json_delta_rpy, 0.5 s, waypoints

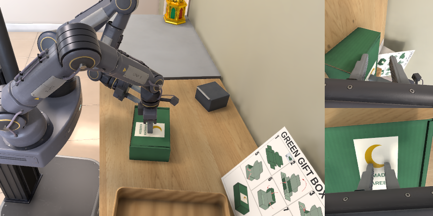R 481 -40 86, 5 0 -100, 6 -100 0, 20. L 436 107 110, 91 -29 -29, 31 2 95, 40. Base. Camera 507 -794 842, 1 76 -65, 99 6 9

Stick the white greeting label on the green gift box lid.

{"right": {"position": {"x": -0.2, "y": 0.0, "z": -8.4}, "rotation": {"roll": -0.1, "pitch": 0.0, "yaw": 0.1}}, "left": {"position": {"x": 22.4, "y": 78.6, "z": 2.8}}, "base": {"forward": -0.1, "left": 0.0, "turn_left": 0.0}}
